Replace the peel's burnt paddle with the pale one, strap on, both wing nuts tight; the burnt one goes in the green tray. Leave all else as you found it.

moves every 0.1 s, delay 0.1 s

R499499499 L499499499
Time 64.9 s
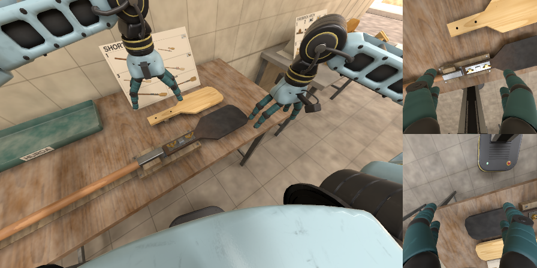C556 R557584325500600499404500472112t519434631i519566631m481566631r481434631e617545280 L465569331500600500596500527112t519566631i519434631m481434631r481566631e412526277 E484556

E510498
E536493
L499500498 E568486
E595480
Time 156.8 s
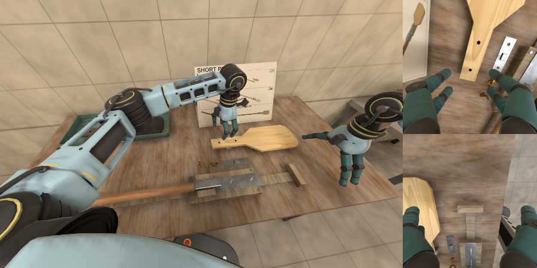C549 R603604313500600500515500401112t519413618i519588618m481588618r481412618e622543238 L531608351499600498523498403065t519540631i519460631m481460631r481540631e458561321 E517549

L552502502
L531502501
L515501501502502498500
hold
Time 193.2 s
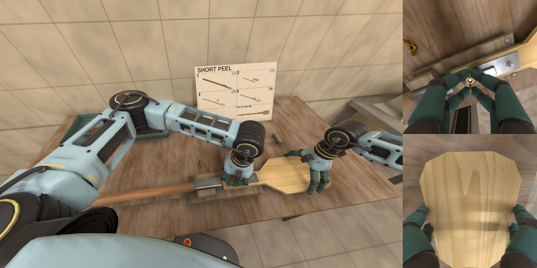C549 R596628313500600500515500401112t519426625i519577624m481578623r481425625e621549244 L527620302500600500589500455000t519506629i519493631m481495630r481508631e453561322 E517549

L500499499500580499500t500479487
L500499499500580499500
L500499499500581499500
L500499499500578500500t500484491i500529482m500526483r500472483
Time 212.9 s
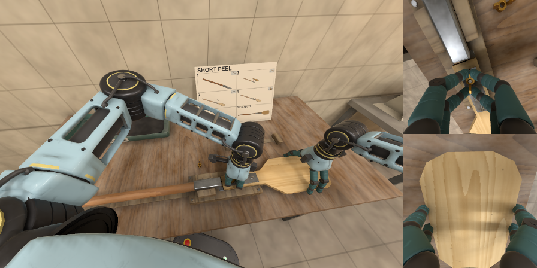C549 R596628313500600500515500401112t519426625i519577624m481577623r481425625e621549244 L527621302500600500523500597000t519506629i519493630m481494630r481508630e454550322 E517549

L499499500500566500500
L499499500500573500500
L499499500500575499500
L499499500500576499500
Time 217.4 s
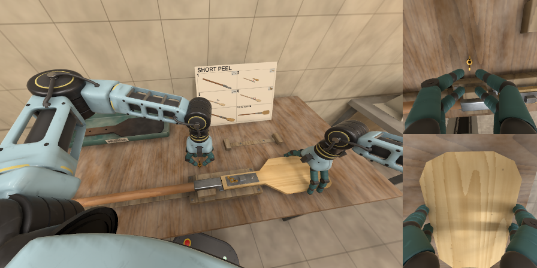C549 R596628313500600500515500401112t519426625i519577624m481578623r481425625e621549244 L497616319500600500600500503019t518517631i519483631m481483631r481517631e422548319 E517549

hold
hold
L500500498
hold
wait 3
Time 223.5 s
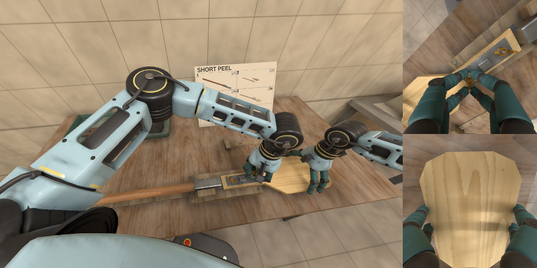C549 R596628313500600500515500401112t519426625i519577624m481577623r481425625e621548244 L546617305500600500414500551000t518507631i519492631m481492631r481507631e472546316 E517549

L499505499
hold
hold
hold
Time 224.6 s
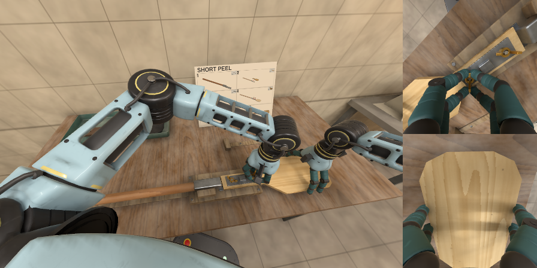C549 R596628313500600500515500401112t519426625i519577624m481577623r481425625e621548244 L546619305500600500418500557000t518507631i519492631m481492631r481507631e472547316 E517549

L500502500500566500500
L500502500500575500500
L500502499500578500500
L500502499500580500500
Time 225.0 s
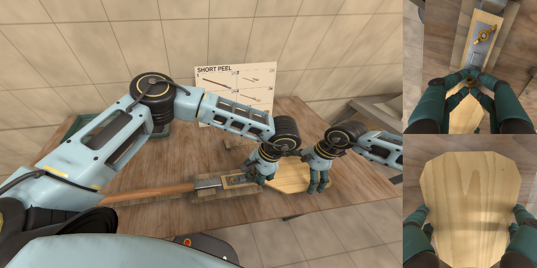C549 R596628313500600500515500401112t519426625i519577624m481577623r481425625e621548245 L547619305500600499480500598000t518507630i519492631m481492631r481507631e473549317 E517549

L500502499500580499500
L500502499500580499500
L500502499500580499500
L500502499500580500500
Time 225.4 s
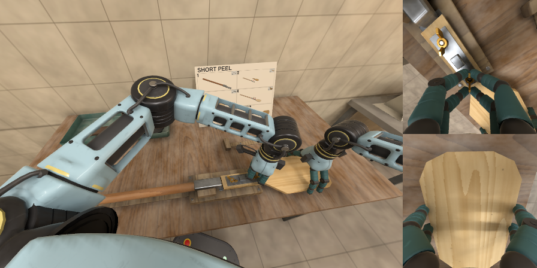C549 R596628313500600500515500401112t519426625i519577624m481577623r481425625e621548245 L547619305500600499563500578000t518507630i519492631m481492631r481507631e472551317 E517549

L500502499500580500500e500503500
L500502498500580499500
L499502498500580499500
Rt499532508i501459510m501456510r501527508 L499502498500580499500
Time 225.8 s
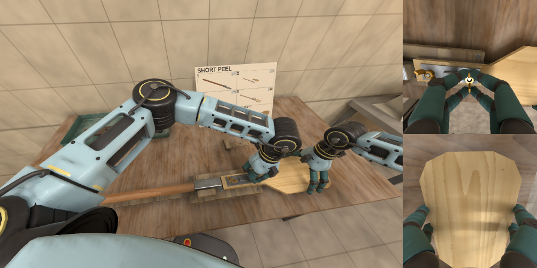C549 R596629313500600500515500401112t519426625i519577624m481577623r481425625e621548245 L547620305500600500600500490000t518507630i519492631m481492631r481507631e472552317 E517549

L499502499500580499500
L499502499500580499500
L499502499500580499500
L499502499500580500500
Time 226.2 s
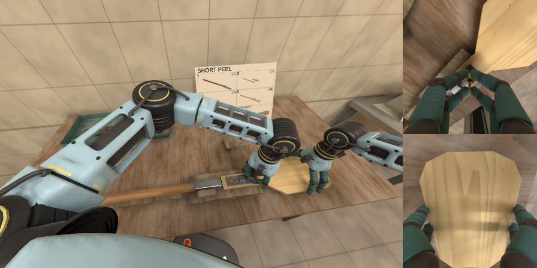C549 R596629313500600500515500401112t518426625i519577624m481578623r481425625e621549245 L546620305500600500565500424000t518507630i519492631m481492631r481507631e472553317 E517549

L499502499500580500500
L499502500500577500500t500496498i500511495m500509496r500492496
L499502499500561500500t500498500i500504499m500503499r500497499
L499500499500541500500t500501500i500499500m500499500r500501500
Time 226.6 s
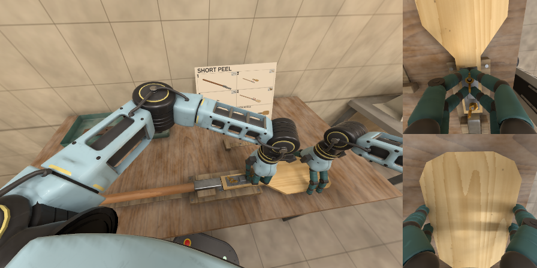C549 R596629313500600500515500401112t518426625i519577624m481578623r481425625e621549244 L546620305500600500488500401000t518507631i519491631m481492631r481508631e472554317 E517549

L499492499499515500500t500503500i500496500m500497500r500503500
L499483499499492500500t500505500i500495500m500495500r500505500
L500483500500465500500t500507500i500494499m500492500r500507500
L500488500500444500500t500506500i500496500m500495500
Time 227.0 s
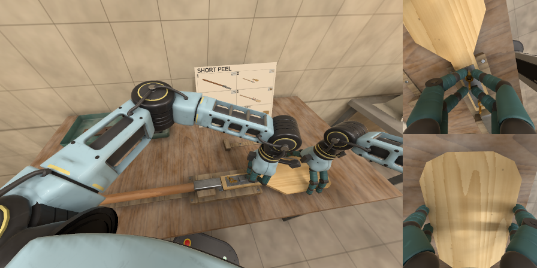C549 R596629313500600500515500401112t518426625i519577624m481577623r481425625e621548244 L546616305500600500486500401010t518512631i519486631m481487631r481513631e471552317 E517549

L500495500500430500500m500497500r500503500
L500498500500423500500
L500500500500420500500e500494499
L499500500500420500500
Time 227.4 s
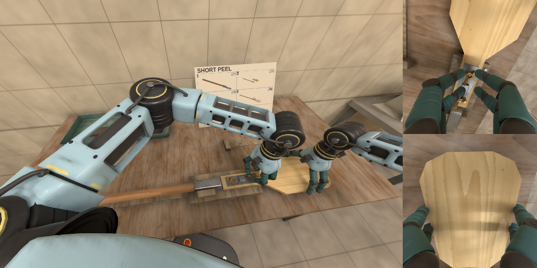C549 R596629313500600500515500401112t518426625i519577624m481578623r481425625e621549244 L546615305500600500571500429016t518516631i519484631m481484631r481516631e471551317 E517549

L499500500500420500500
L499499499500420500500
L499499499500419500500
L499499499500419501500
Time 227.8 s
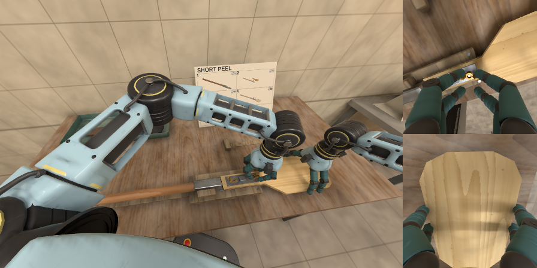C549 R596628313500600500515500401112t518426625i519577624m481578623r481425625e621548244 L546615305501600500600499499016t518516631i519484631m481484631r481516631e471549317 E517549

L499500499500419501500
L499500500500419501500
L499500500500420500500
L499501500500424500500t500496500i500505500m500504500r500495500
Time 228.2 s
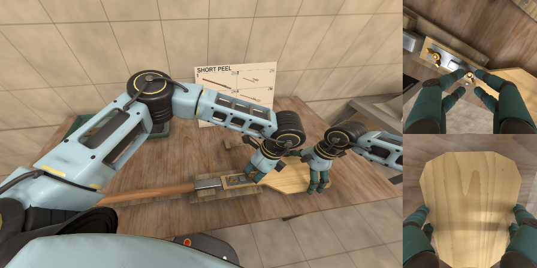C549 R596628313500600500515500401112t518426625i519577624m481578623r481425625e621548244 L546615305500600500563500578016t518516631i519484631m481484631r481516631e472547316 E517549

L499509499500448500500
L499516499500474500500t500496500i500505500m500504500r500495500
L499515499500492500500t500496500i500505500m500504500r500495500
Lt500496500i500505500m500504500r500495500
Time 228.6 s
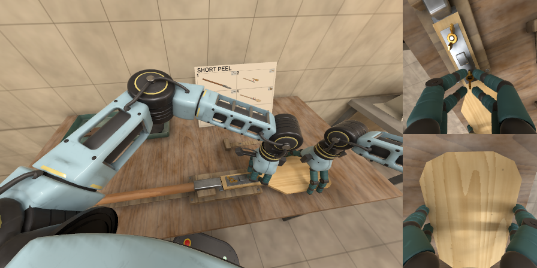C549 R596628313500600500515500401112t518426625i519577624m481578623r481425625e621548244 L547619305500600500524500597006t518511631i519489631m481489631r481510631e472548316 E517549

Lt500496500i500505500m500504500r500495500
Lt500496501i500500499m500504501r500500499
Lt500501500i500502499m500501500r500498499
Lt500498498i500507497m500505497r500493497
Lt500494496i500513495m500510495r500488495
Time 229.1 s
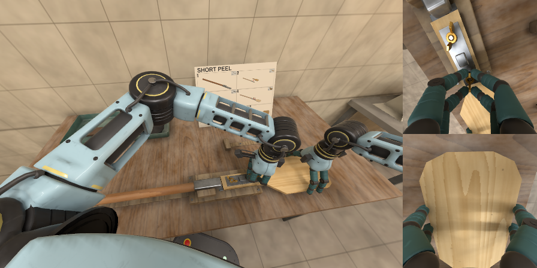C549 R596628313500600500515500401112t518426625i519577624m481578623r481425625e621548244 L546619305500600500524500597002t518509631i519491631m481491632r481509631e472548316 E517549

Lt500492496i500515494m500512494r500485494
L499500500500514500500t500486494i500522488m500521489r500477488
L499500500500537500500t500479488i500532478m500531478r500468478
L499500499500559500500t500477486i500535475m500534475r500466475
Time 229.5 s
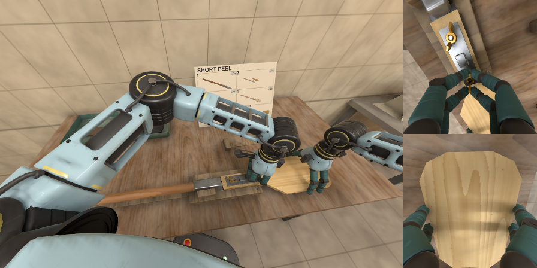C549 R596628313500600500515500401112t518426625i519577624m481578623r481425625e620548244 L546620305500600500531500595000t518507630i519493631m481492631r481507631e472549316 E517549

L499500499500573500500i500535474r500466474
L498500499500578499500
L498500499500580499500
L498500499500580499500m500534475r500466475
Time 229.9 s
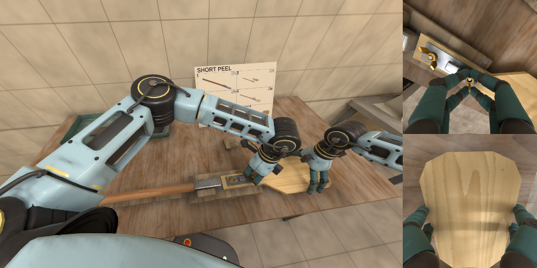C549 R596628313500600500515500401112t518426625i519577624m481577623r481425625e620548244 L546620305500600500589500546000t518506630i519493631m481493630r481506630e472550317 E517549

L499500499500580499500
L499499500500580500500
L499499500500581500500
L499499500500581499500
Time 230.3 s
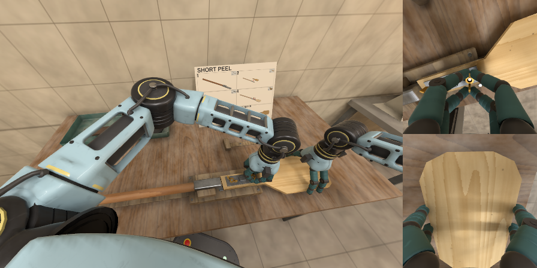C549 R596628313500600500515500401112t518426625i519577624m481578623r481425625e621548244 L546620305500600500592500460000t518506630i519493631m481493630r481506630e472552317 E517549

L499500500500581499500
L499500500500580499500
L499499500500580500500
L499499500500570500500t500489494i500520489m500519489r500481489
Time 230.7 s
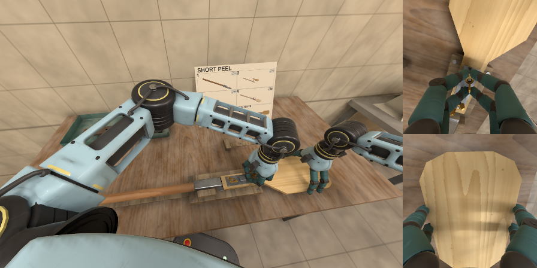C549 R596628313500600500515500401112t518426625i519577624m481578623r481425625e621548244 L546620305500600500526500403000t518506630i519493631m481493630r481506630e471553317 E517549

L499499499499552500500t500499500i500500499m500499500r500501500
L500495499499527500500t500502500i500498500m500498500r500502500
L499486499500504500500t500504500i500496500m500496500r500504500
L500482500500478500500t500507500i500494500m500494500r500507500e501489499
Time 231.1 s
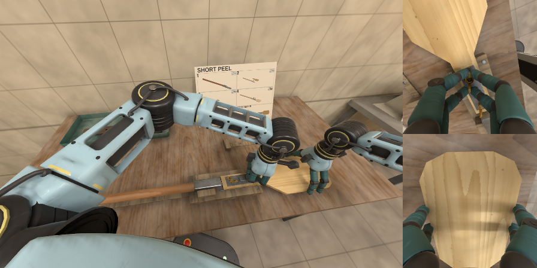C549 R596628313500600500515500401112t518426625i519577624m481578623r481425625e621548244 L546619305500600500473500404003t518508630i519489631m481491631r481509631e471553317 E517549

L500486500500453500500i500494499m500494500r500507500e500488499
L499493500500435500500t500505501i500496500r500505500
L499498500500425500500
L499499499500421500500
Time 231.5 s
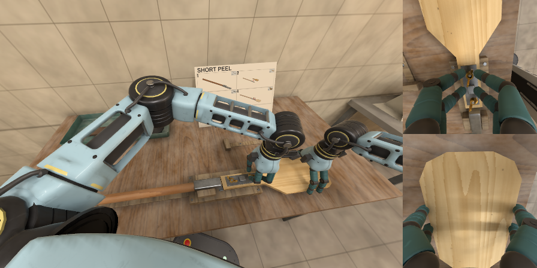C549 R596628313500600500515500401112t518426625i519577624m481578623r481425625e621548244 L546615305500600500523500403015t518515630i519484631m481485631r481516631e471550317 E517549

L499499499500420500500
L499499499500420500500
L499500500500420500500
L499500500500420500500
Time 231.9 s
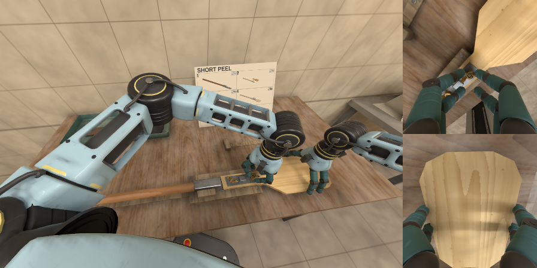C549 R596628313500600500515500401112t518426625i519577624m481578623r481425625e621548244 L546615305500600500594500466016t518516631i519484631m481484631r481516631e471548317 E517549

L499500500500419501500
L499499499500419501500
L499499499500419501500
L499499499500420500500e503489497
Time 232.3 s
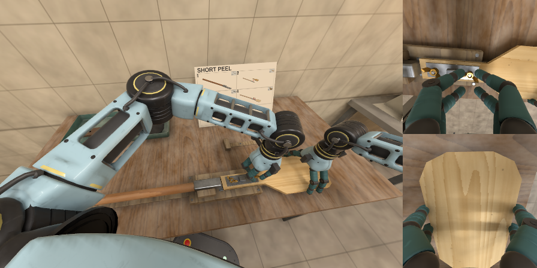C549 R596628313500600500515500401112t518426625i519577624m481578623r481425625e621548244 L546615305500600500590500543016t518516631i519484631m481484631r481516631e472547316 E517549

L499500500500420500500
L499505500500434500500t500496500i500505500m500504500r500495500
L499513500
L499516499500483500500t500496500i500505500m500504500r500495500
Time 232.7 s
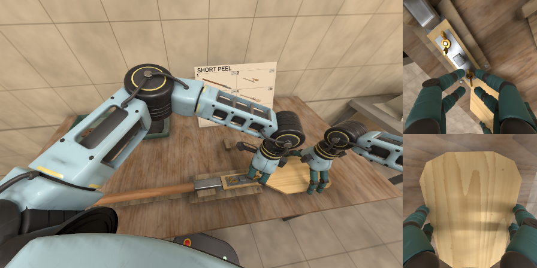C549 R596628313500600500515500401112t518426625i519577624m481578623r481425625e621548244 L546616305500600500530500595012t518514631i519486631m481486631r481514631e472544316 E517549

L499513499t500496500i500505500m500504500r500495500
L499507499500513500500t500496500i500505500m500504500r500495500
L499502500500537500500t500496500i500505500m500504500r500495500
L499500500500559500500t500495500i500501500m500504500r500500499
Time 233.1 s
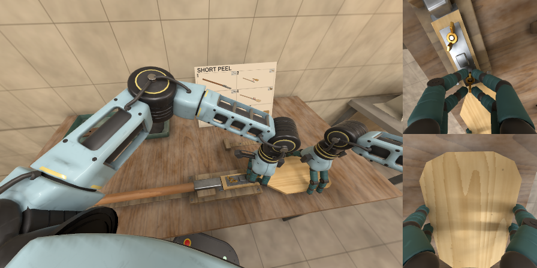C549 R596628313500600500515500401112t518426625i519577624m481578623r481425625e621548244 L546620305500600500535500594002t518509631i519491632m481491631r481509632e473546316 E517549

L499500500500573500500t500501500m500504500r500500499
L498500499500578499500t500496498i500511495m500507497r500490496
L499500500500580499500t500487492i500527485m500520488r500474486
L499500500500580499500t500478486i500536475m500531477r500464476
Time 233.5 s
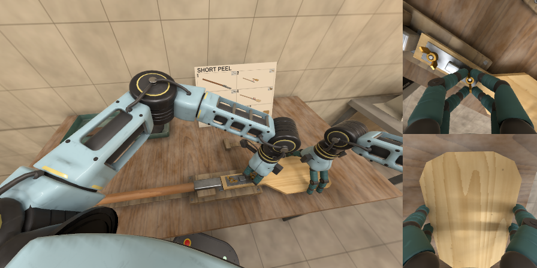C549 R596628313500600500515500401112t518426625i519577624m481578623r481425625e621548244 L546620305500600500588500547000t518508631i519491631m481493631r481509631e472548316 E517549

L499500500500580499500t500477485i500536473m500533474r500464474
L499499500500580499500m500533475
L499499500500581499500
L499499500500581499500t500478487
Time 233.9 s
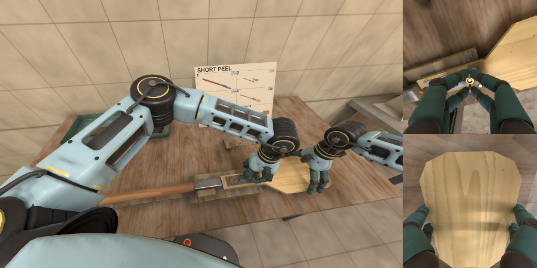C549 R596628313500600500515500401112t518426625i519577624m481578623r481425625e621548244 L546620305500600499587500451000t518506629i519493631m481494630r481507631e472551317 E517549

L499499500500581499500
L499499500500580500500
L500499499500580500500
L500499499500570499500t500488494i500520489m500518489r500480489
